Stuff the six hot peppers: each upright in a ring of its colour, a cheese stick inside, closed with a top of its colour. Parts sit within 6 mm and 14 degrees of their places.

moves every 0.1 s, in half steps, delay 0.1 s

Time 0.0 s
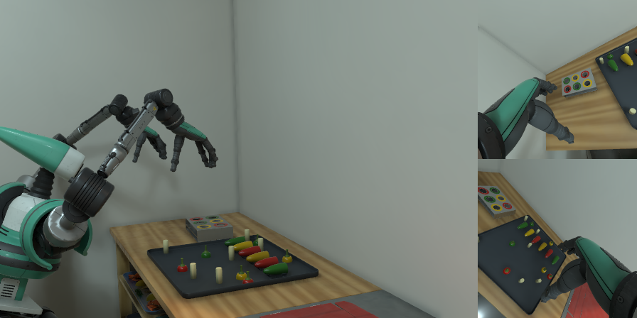C508 R461556663500600500581501559096t515488623i521606624m504606625r487607622l472604602e404560595 L415562765500600500419500441096t515512623i521394624m504394625r487393622l472396602e328554786

hold
Lm500502500
Li498500500m500519499r500511501l500502501
Li496500500m500544485r500542494l502524507
Li495500500m501556462r502564467l506554496
Lm502543456r503552448l507562468
Li498500500m502519468r502525453l504539454
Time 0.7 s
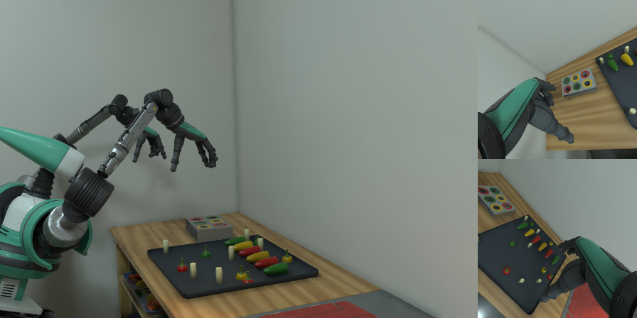C508 R461556663500600500581501559096t515488623i521606624m504606625r487607622l472604602e404560595 L415562765500600500419500441076t515512623i517395624m505447601r488448604l476435606e328554786

Lr501504475l502513465
Lm501501494l501500485
Lm500500495r500500497l501500497
R497490498 L497490498l501500498e512508504
R494472495501500498500e494476495 L495472496501500498500l500500498e530516507
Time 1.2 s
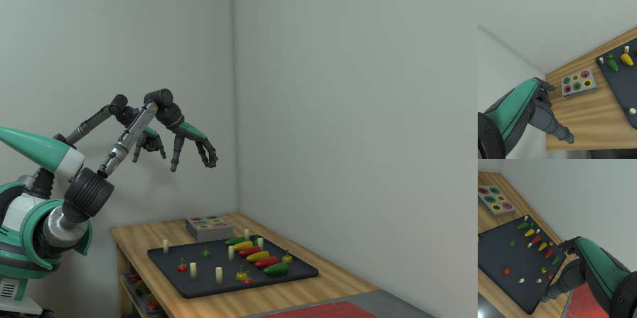C508 R461556663499600500581501559096t515488623i521606624m504606625r487607622l472604602e404560595 L415562765500600500419500441072t515512623i516395624m506457575r490460567l479462563e328554786

R494452495e489454492 L494452495e540512502
R495446496e486438492 L494446498l500500498e542504493
R498450499e488434493 L498450499e538500488
R503466502e490444493 L505468504e532504486
R508484506499500502500e498462496 L508488506e528512488
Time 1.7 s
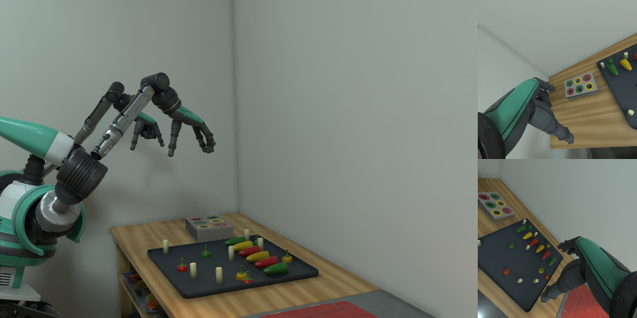C508 R460544662500600500581500559096t515488623i521606624m504606625r487607622l472604602e401548593 L414550765501600500419501441072t515512623i516394624m506456574r490460566l479461561e337556785

R508500506 L508504506500500503500e519518494
hold
R502502501
L498494499500500500500
hold
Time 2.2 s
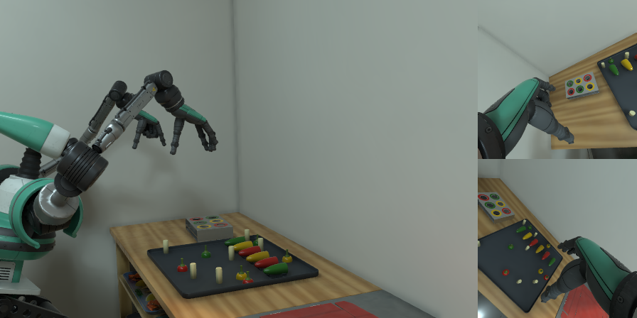C508 R461544663499600499581501559096t515488623i521606624m504606625r487607622l472604602e401544593 L415550766500600500419500441072t515512623i516394624m506456574r490460566l479461560e341558784

B501499497
B503495489
B507489476
B510482462
B514476448
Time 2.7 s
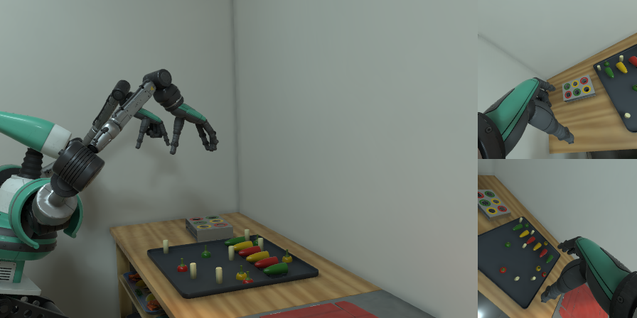C508 R463543656500600499583500555096t515488623i521606624m504606625r487607622l472604602e401544589 L421550760500600500417500444072t515512623i516394624m506456574r490460566l479461560e346558782

B516471438
B518467429
B519465424
B520463421
B520463421
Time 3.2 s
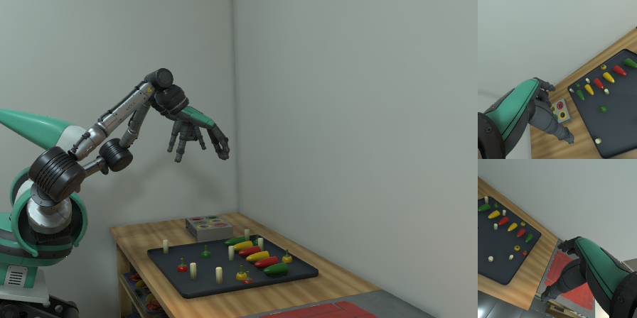C508 R471544612499600500594501534096t515488623i521606624m504606625r487607622l472604602e395544564 L456550723500600500406500466072t515512623i516394624m506456574r490460566l479461560e385558764

B520464422
B519467427
B517470435
B514475446
L495498504 B511480458
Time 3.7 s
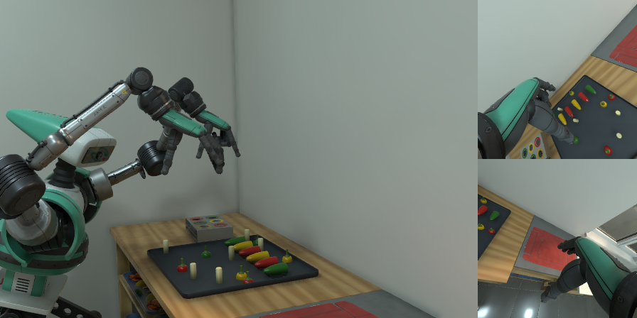C508 R468544563499600500600501509096t515488623i521606624m504606625r487607622l472604602e382544536 L481550675500600501400500491072t515512623i516394624m506456574r490460566l479461560e424558732

B508487471
B504493485
hold
hold
hold
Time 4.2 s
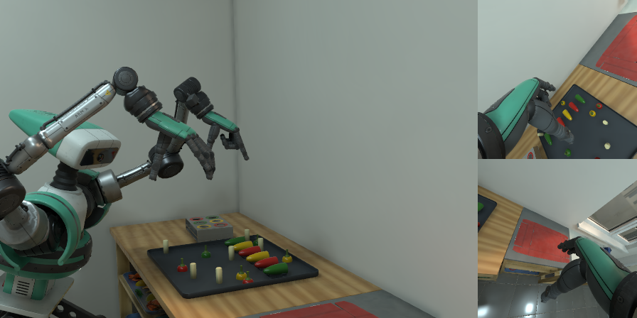C508 R465544550499600500600501502096t515488623i521606624m504606625r487607622l472604602e375544527 L486550661500600501400500498072t515512623i516394624m506456574r490460566l479461560e435558718

hold
hold
L502504511500494500500t500496501i500503501
L503508527500488500500t500491501i500509501e495502521
L504524545500478500500t500489501i500511501e491504540
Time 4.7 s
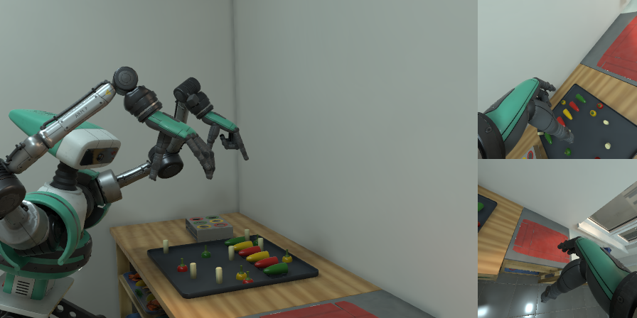C508 R465544550499600500600501502096t515488623i521606624m504606625r487607622l472604602e375544528 L486550662500600500400500495069t515510624i516396624m506456574r490460566l479461560e435558719

L507538555500470500500t500487500i500512500e486506549
L508552560500464500500t500488500i500513500e484512553
L509556559500462500500t499487500i499513500e481510553
L509558559500460500500t500486500i500513500e481508546
L508558558500460500500t500493500i500505500l500499499e482504541
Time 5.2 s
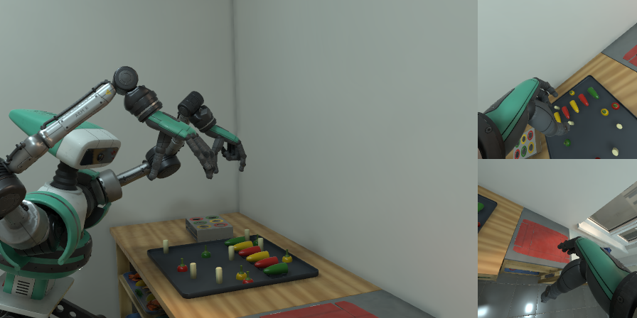C508 R465544551499600500600501502096t515488623i521606624m504606625r487607622l472604602e375544528 L488562676500600500405500467039t515491624i515417625m506456574r490460566l479461560e431560730

L507556555500460500500t501484499i501514499m500500497r500499498l501500498e481502536
L505556554500458500500t500499500i500503500m500501500r500499500l500500499e483502530
L507556552502458501500t500499500m500500501e486504527
L507556552502458501500r500500501e487500521
L508554550500460500500e489500519
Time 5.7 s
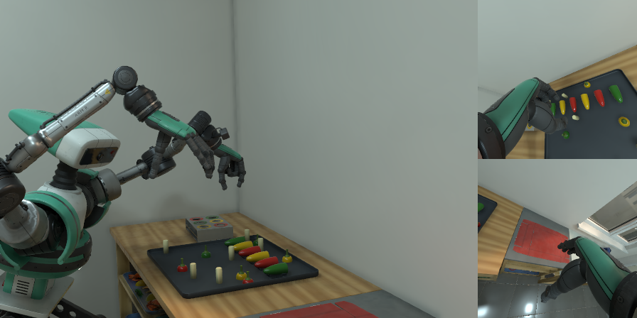C508 R465543551500600500600500502096t515488623i521606624m504606625r487607622l472604602e375543528 L489577690500600500423500436026t515482624i515425625m506457574r490459566l478461559e426562739

L508552550500460500500e487498518
Re497498500 L507554552500460500500e489500515
L505552551500460500500e492500511
Re504506501 L508554550500458500500e494504508
L508552550500458500500e497506508
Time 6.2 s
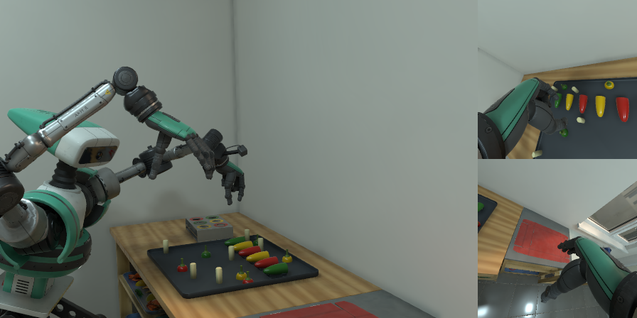C508 R465544551499600500600501502096t515488623i521606624m504606625r487607622l472604602e375543527 L491591703500600500451500413027t515482624i515424625m506456575r490460566l478461559e423562744

L507556552500460500500e500510507
L507550552501460498500e498506506
L505554554500460500500e500500503
L507554555500460500500e500496500
L508554558500458500500e500490497
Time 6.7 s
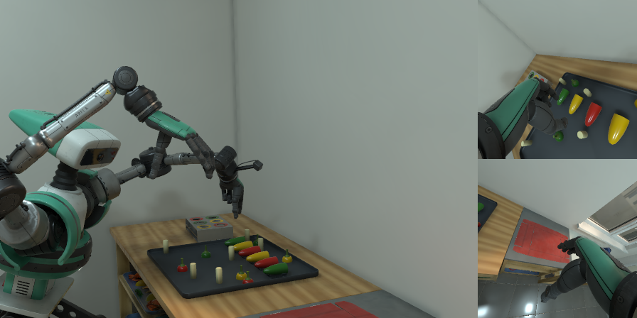C508 R465543551500600500600500502096t515488623i521606624m504606625r487607622l472604602e376544527 L493605717500600500485500401027t515482624i515424625m506456575r490460566l478461559e422563745

Re496496499 L509556559500458500500e502490494
Re496498502 L508556563500460500500e503492492
L509556566500460500500e509506494
L508544563501464498500e507512498
L508536558500470500500
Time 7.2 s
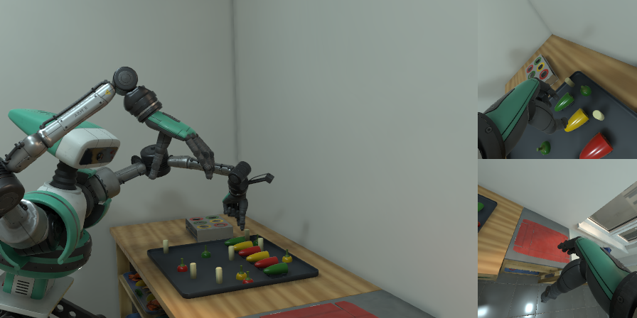C508 R465544551499600500600501502096t515488623i521606624m504606625r487607622l472604602e375543528 L495619733500600500521500402027t515482624i515424625m506456575r490460566l478461559e423562744

L504522545500478500500
L502512531500486500500
L501504516
L501500506501498498500
hold
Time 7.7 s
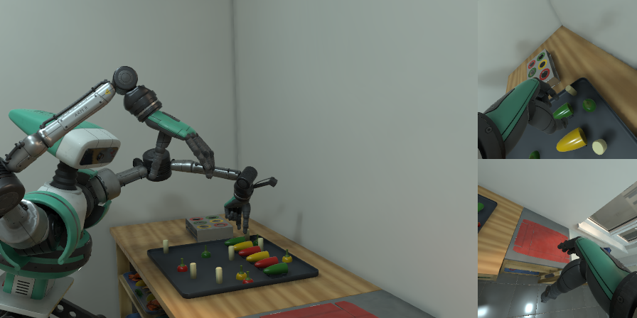C508 R465543551500600500600500502096t515488623i521606624m504606625r487607622l472604602e375543528 L496624742500600500535500406027t515482624i515424625m506456575r490460566l478461559e424565744

hold
hold
hold
L498514503499498502500
L495530506
L495544506
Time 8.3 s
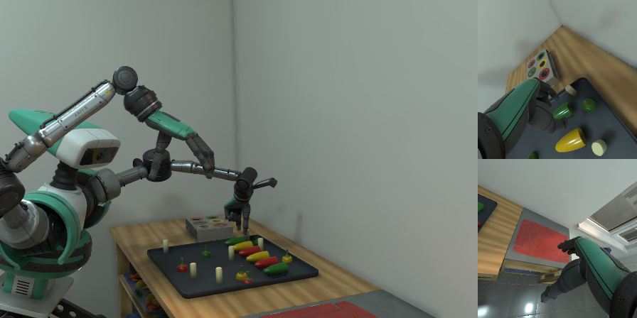C508 R465544551500600500600500502096t515488623i521606624m504606625r487607622l472604602e375543528 L496625742500600500536500407027t515482624i515424625m506456575r490460566l478461559e424566744

L496548505t500497500i500502500
L499540502t500494500i500508500
L499528502500498500500i500510500
L500512500t500495500i500504500
Lt500496500i500504500
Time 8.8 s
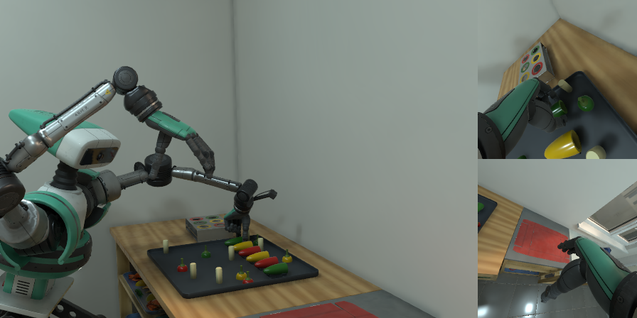C508 R465544551499600500600501502096t515488623i521606624m504606625r487607622l472604602e375543528 L495635743500600500537500407018t515478624i515432625m506456575r490460566l478461559e425570745

Lt500499500i500501500m500500499
Lt500501500r500500499
Lm500500498l501499499
hold
L498496499t500498500i500502500r500500499
L498484499
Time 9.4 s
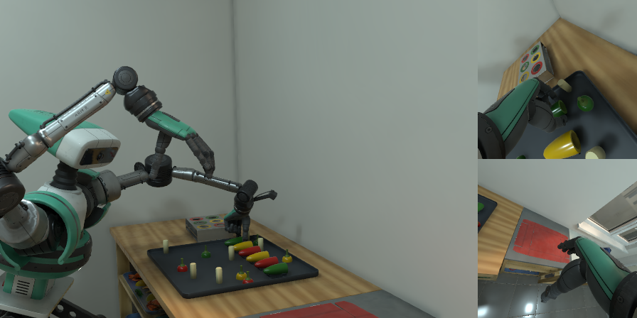C508 R465544551499600500600501502096t515488623i521606624m504606625r487607622l472604602e375543528 L495635743500600500537500407019t515478624i516432626m506456573r490460565l479460558e425570745

L500464500e496482499
L498436503i500502499e493470500
L496416509501502498500e486464505
L484412538502506497500e467468525
L474422570503510492500e445474549
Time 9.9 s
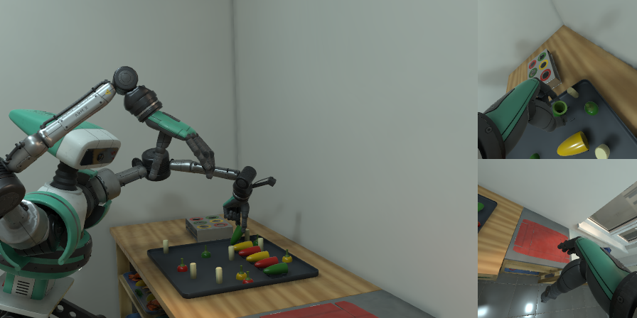C508 R465544551499600500600501502096t515488623i521606624m504606625r487607622l472604602e375543528 L495621744501600500536500407018t515477625i516433625m506456573r490460565l479460558e423565745

L465438596503512490500e430484563
L459454607503512490500e424496563
L459464611503512490500
L459472611504512491500
L457480613504512491500
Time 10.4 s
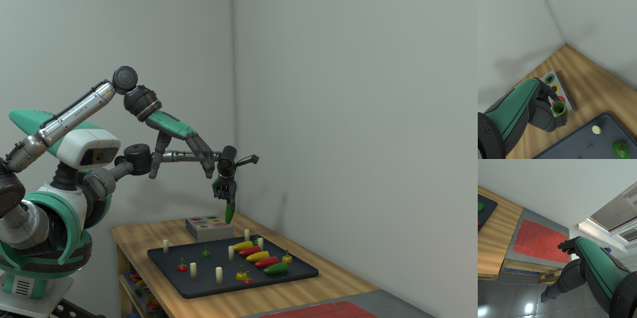C508 R465543551500600500600500502096t515488623i521606624m504606625r487607622l472604602e375543528 L485608769510600502526500403018t515477625i515432625m506456573r490460565l479460558e406562759

L459486614504512488500
L459492614504514488500
L457498613504512491500
L460504602503510492500
L467510585503508492500
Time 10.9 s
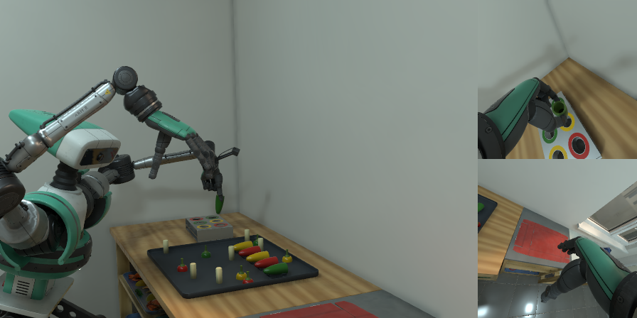C508 R465543551499600500600501502096t515488623i521606624m504606625r487607622l472604602e375543528 L475605798519598503515501401018t515477625i515432625m506456573r490460565l479460558e386572770

L478512561502506494500
L486512537502504497500
L493508517
hold
hold
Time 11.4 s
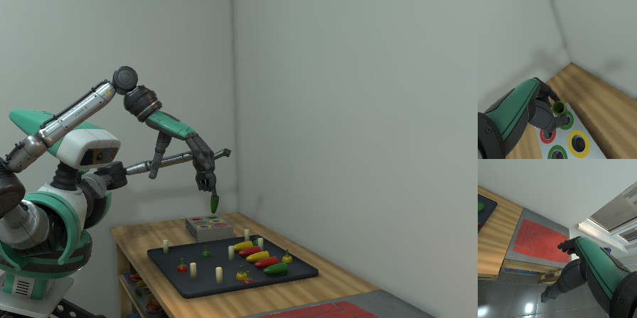C508 R465543551500600500600500502096t515488623i521606624m504606625r487607622l472604602e375543528 L470608809522598504511501401018t515477625i515432625m506456573r490460565l479460558e379578772

hold
hold
L489512495500500490500
L479528492499498484500
L476538495499498487500
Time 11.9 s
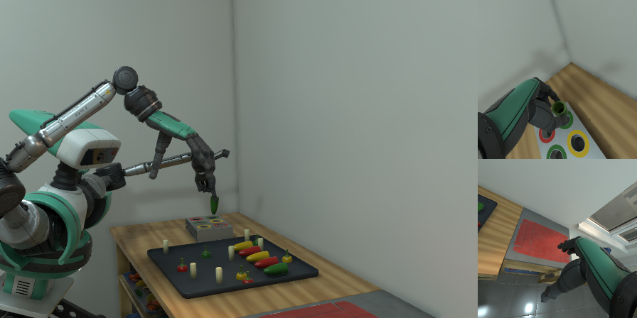C508 R465544551499600500600501502096t515488623i521606624m504606625r487607622l472604602e375543528 L469610808526597504511501401018t515477625i515432625m506456573r490460565l479460558e377579772

L486538499499500494500
L494538498
L498536499i500501500
L500532500t500499500
L499526502t500501500i500499500
